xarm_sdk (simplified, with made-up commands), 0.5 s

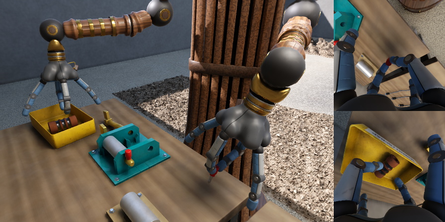R 386 -539 89, 17 10 -98, 54 82 18, 55, tips 0 -38 178, 129 0 170, 0 37 178, -130 0 169. L 504 73 84, 14 -36 -92, -83 46 -31, 10, tips 0 14 177, 115 0 177, 0 -15 178, -116 0 177. Base. Camera 984 136 482, -82 -34 -45, -38 92 -1
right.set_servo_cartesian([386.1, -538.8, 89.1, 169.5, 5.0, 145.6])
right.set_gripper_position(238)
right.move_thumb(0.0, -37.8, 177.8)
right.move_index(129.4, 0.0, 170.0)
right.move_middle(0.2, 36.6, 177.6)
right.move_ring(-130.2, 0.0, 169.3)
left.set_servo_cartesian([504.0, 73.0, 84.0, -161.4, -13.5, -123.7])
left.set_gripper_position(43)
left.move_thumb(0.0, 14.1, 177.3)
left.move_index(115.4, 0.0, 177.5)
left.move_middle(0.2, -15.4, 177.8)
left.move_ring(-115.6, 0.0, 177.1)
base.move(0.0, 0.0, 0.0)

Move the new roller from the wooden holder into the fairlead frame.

right.set_servo_cartesian([427.9, -450.9, 116.7, 170.3, 5.5, 128.0])
right.set_gripper_position(250)
right.move_thumb(0.0, -38.8, 178.8)
right.move_index(145.0, 0.0, 158.1)
right.move_middle(0.2, 38.6, 178.2)
right.move_ring(-145.5, 0.0, 157.9)
left.set_servo_cartesian([504.6, 73.3, 83.9, -161.4, -13.5, -123.7])
left.set_gripper_position(1)
left.move_thumb(0.0, -16.1, 155.3)
left.move_middle(0.9, 32.5, 132.9)
left.move_ring(-115.5, 0.0, 177.2)
base.move(0.2, 0.1, 0.0)
